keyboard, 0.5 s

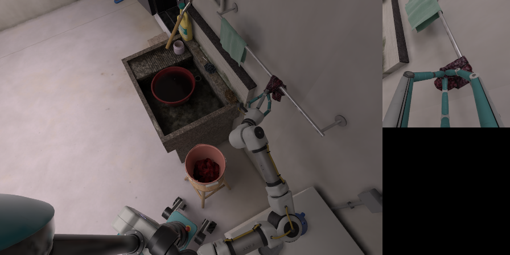R 278 921 594, 52 20 83, 79 -49 -37, 3, tips 0 -11 194, 7 -1 198, -5 -2 199. Base. Camera 2230, -8 90 42, 100 9 0

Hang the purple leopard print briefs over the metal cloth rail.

> z62
